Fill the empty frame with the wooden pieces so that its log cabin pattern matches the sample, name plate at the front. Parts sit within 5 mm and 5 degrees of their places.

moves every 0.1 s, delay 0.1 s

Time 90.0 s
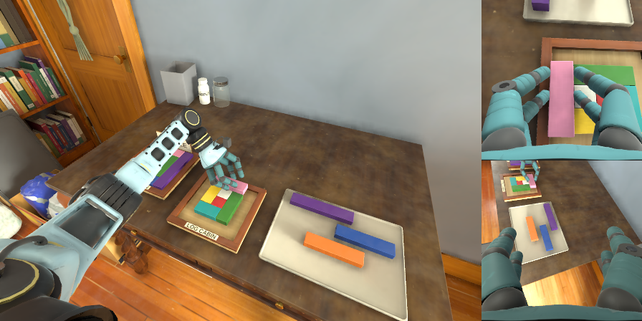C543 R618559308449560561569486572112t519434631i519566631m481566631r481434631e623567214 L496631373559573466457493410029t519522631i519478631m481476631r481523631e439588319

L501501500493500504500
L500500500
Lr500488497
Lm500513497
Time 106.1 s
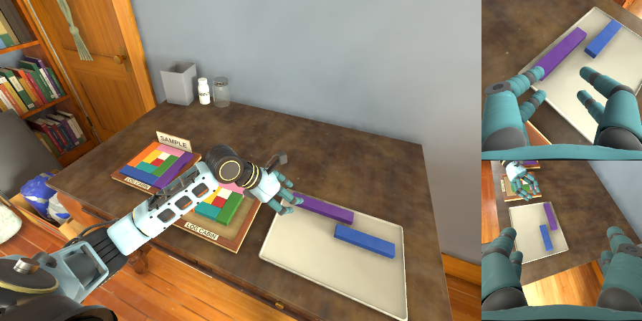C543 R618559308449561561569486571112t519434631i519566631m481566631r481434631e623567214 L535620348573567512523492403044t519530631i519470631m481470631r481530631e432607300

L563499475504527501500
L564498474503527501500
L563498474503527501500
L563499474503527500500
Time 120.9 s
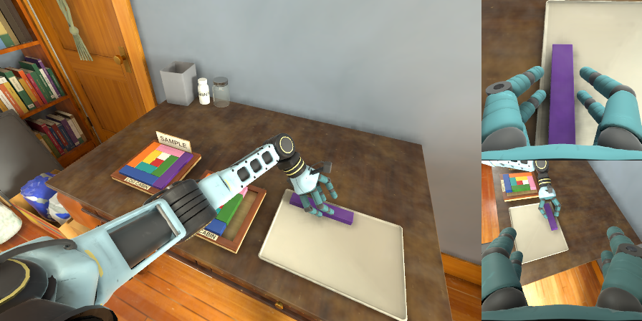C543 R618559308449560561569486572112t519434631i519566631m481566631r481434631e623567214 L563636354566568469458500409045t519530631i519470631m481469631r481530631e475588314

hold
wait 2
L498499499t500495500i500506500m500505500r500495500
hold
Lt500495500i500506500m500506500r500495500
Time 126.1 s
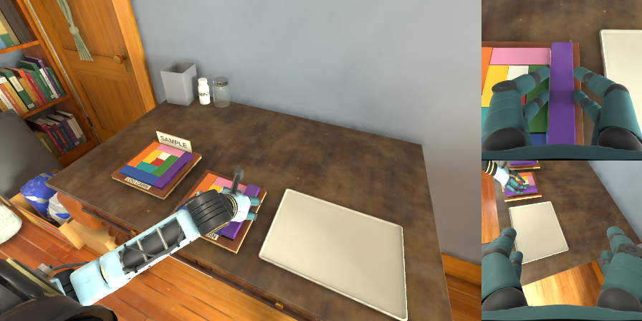C543 R618559308449560561569486572112t519434631i519566631m481566631r481434631e623567214 L503630352530570565591500458028t519522631i519478631m481476632r481524632e421612283

L497502501498500505500
L499501501499500506500
L501500501500500506500r500488496e507499510
L502501501502500507500
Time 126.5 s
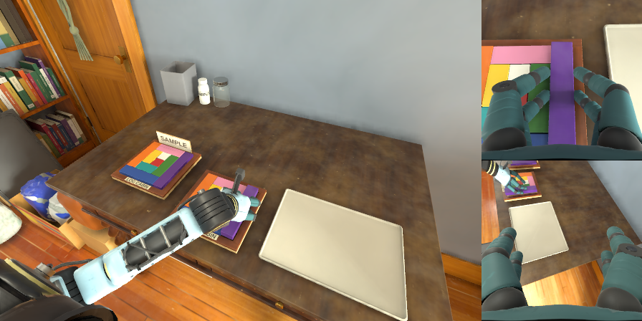C543 R618559308449560561569486572112t519434631i519566631m481566631r481434631e623567214 L503631352527572564590504457028t519522631i519478631m481477631r481524632e422612284

L502501500504500507500r500487496
L501502498506500507500m500512496
L501501497507500506500
L500501497506500505500r500487496
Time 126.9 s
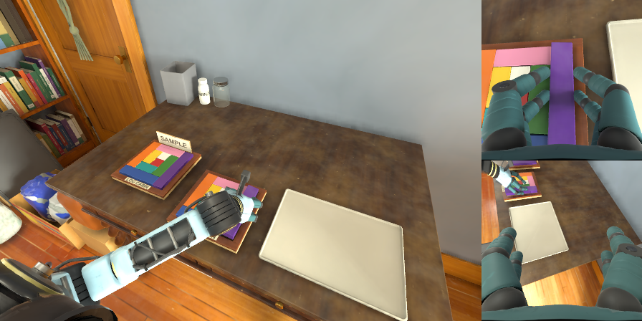C543 R618559308449560561569486572112t519434631i519566631m481566631r481434631e623567214 L503632352522571567590512458028t519522631i519478631m481477631r481524631e423612286

hold
hold
Lm500513496r500486496
hold
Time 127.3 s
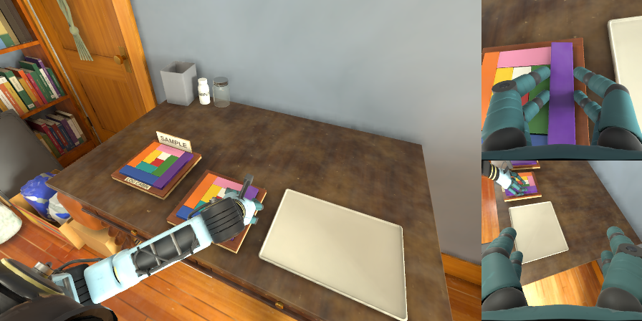C543 R618559308449560561569486572112t519434631i519566631m481566631r481434631e623567214 L504632352519569570589517458028t519522631i519478631m481477631r481523631e424613285

hold
Lt500509500i500491500m500504497r500495497
Lm500502497r500497497
L499499500m500501498r500498497
Lm500500499r500499498
Lm500499500r500500499
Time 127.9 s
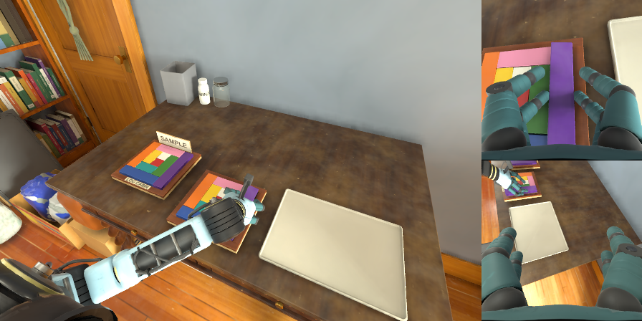C543 R618559308449560561569486572112t519434631i519566631m481566631r481434631e623567214 L504632352519569570589517458043t519530631i519471631m481475630r481524630e424613285

Lm500499500r500501500
Lm500498500r500503500
Lm500495501r500506502
hold
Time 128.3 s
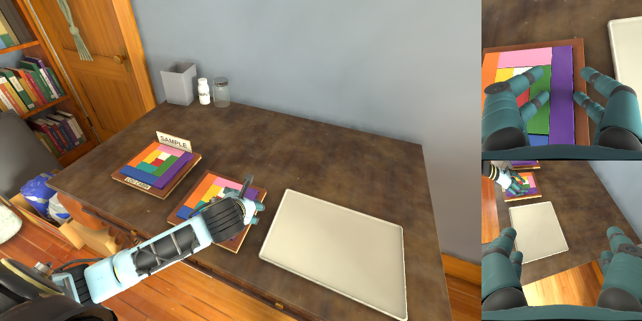C543 R618559308449560561569486572112t519434631i519566631m481566631r481434631e623567214 L504632352519569570589517458046t519531631i519469631m481474629r481525629e424613285

Lm500496501
L499497500t500506500i500494500m500492501r500508501
L499486500t500514500i500485500m500484501r500516500
L498471500t500513500
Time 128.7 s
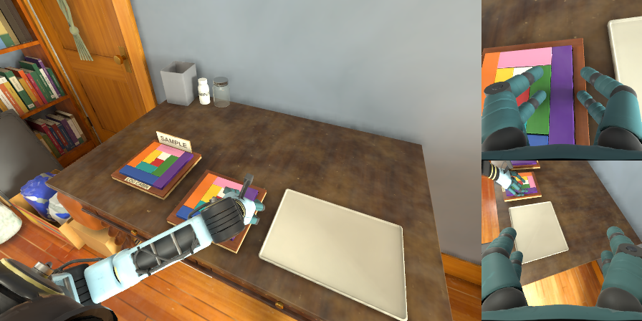C543 R618559308449560561569486572112t519434631i519566631m481566631r481434631e623567214 L504632352519569570589517458047t519531631i519469631m481470630r481530631e424613285

L491456501500498498500r500510500e502495513
L481447503499496496500i500496500e497492514
L465449507499495495500
L451456510498494494500
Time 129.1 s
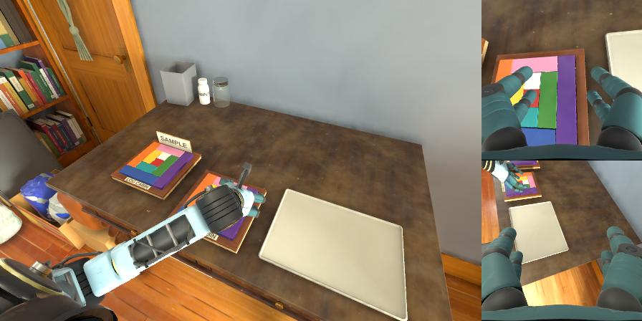C543 R618559308449560561569486572112t519434631i519566631m481566631r481434631e623567214 L502623352519569570590516459073t519545631i519455631m481456631r481544631e425612288

L440465512498493493500
L434471513498493493500
L432475514499493493500
L432478514499493494500e466487473
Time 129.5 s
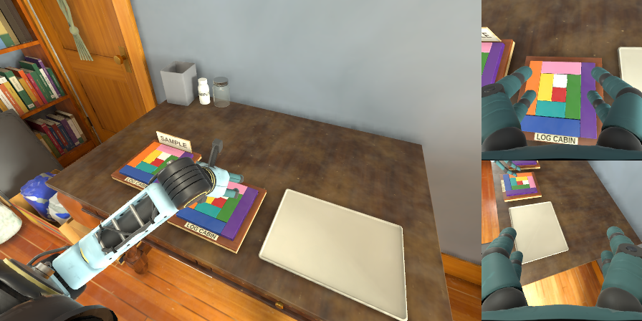C543 R618559308448560561568486572112t519434631i519566631m481566631r481434631e623567214 L486609356520569569593508465075t519545631i519454631m481455631r481545631e415608286

L438481513499493494500e475490474
L446484510499494495500e483494479
L463489507e491497486
L478494503
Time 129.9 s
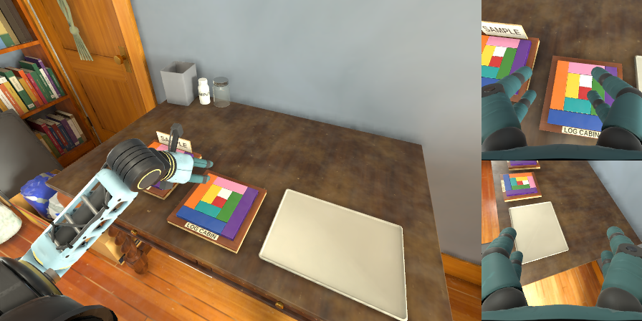C543 R618559308449560561568486572112t519434631i519566631m481566631r481434631e624567214 L468603360521569570596501471075t519545631i519454631m481455631r481545631e407604278

L490497501500498500500
L496499500
hold
hold
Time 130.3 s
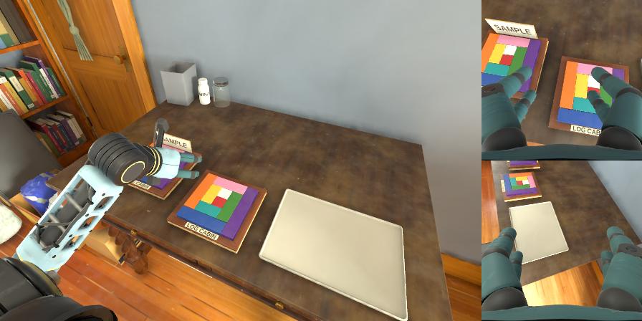C543 R618559308449560561568486572112t519434631i519566631m481566631r481434631e624567214 L462601361520569570596500473075t519545631i519454631m481455631r481545631e406604276

hold
hold
hold
hold
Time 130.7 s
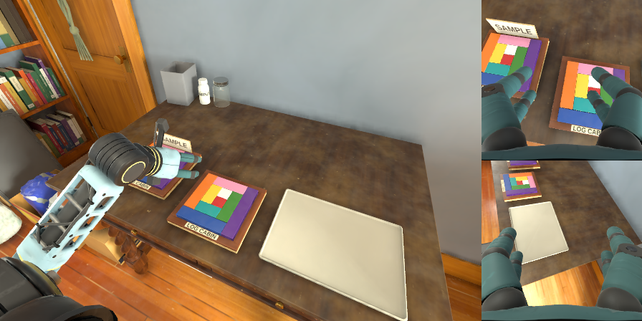C543 R618559308449560561568486572112t519434631i519566631m481566631r481434631e624567214 L462602361519569570596500473075t519545631i519454631m481455631r481545631e406604276

hold
hold
hold
hold
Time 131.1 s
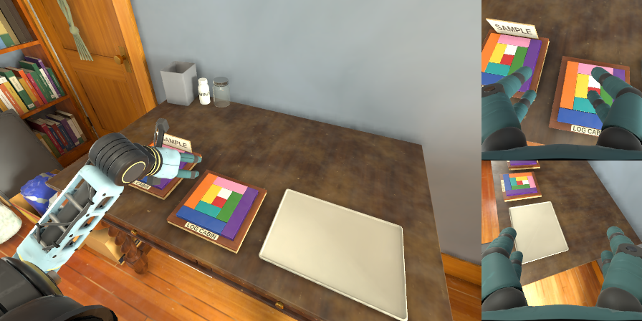C543 R618559308449560561569486572112t519434631i519566631m481566631r481434631e624567214 L462602361519569570596500473075t519545631i519454631m481455631r481545631e406604276

done
